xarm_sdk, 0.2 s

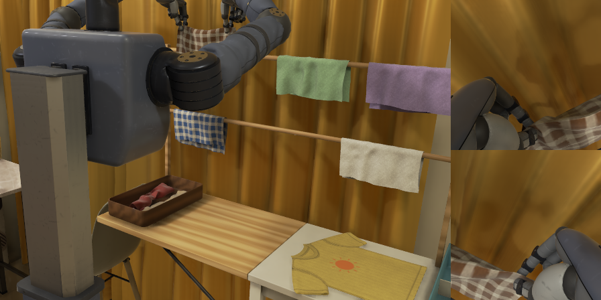R 666 3 658, 20 18 -96, 98 -12 18, 0, tips 16 40 124, 18 55 125, 7 45 63, -10 43 56, -22 42 51. L 689 201 657, 15 -22 -96, -98 11 -18, 0, tips 15 -40 124, 16 -54 125, 7 -45 63, -10 -43 56, -22 -42 51. Base. Camera -715 -689 680, 86 43 -28, 46 -89 4
right.set_servo_cartesian([665.6, 3.0, 657.8, 169.3, -11.7, 85.5])
right.set_gripper_position(0)
right.move_thumb(16.1, 40.0, 123.8)
right.move_index(17.6, 54.7, 125.3)
right.move_middle(6.7, 44.7, 62.9)
right.move_ring(-9.9, 42.7, 56.1)
right.move_little(-22.1, 41.7, 50.7)
left.set_servo_cartesian([689.4, 201.3, 657.5, -169.3, -11.7, -98.6])
left.set_gripper_position(0)
left.move_thumb(15.0, -39.8, 123.6)
left.move_index(16.3, -54.2, 124.8)
left.move_middle(6.6, -44.7, 62.7)
left.move_ring(-9.9, -43.1, 56.1)
left.move_little(-21.9, -41.6, 50.8)
base.move(0.0, 0.0, 0.0)

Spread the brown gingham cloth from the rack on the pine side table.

right.set_servo_cartesian([651.6, 4.2, 657.1, 168.9, -11.7, 85.5])
right.move_thumb(16.4, 53.1, 119.0)
right.move_index(19.2, 39.8, 119.2)
right.move_middle(6.7, 44.8, 62.8)
right.move_ring(-10.0, 42.8, 56.0)
right.move_little(-21.8, 41.7, 50.6)
left.set_servo_cartesian([674.6, 203.1, 656.4, -168.8, -11.9, -98.7])
left.move_thumb(16.5, -53.7, 118.5)
left.move_index(18.4, -41.1, 119.6)
left.move_middle(6.5, -44.7, 63.5)
left.move_ring(-10.0, -43.2, 56.3)
left.move_little(-21.3, -41.9, 51.4)
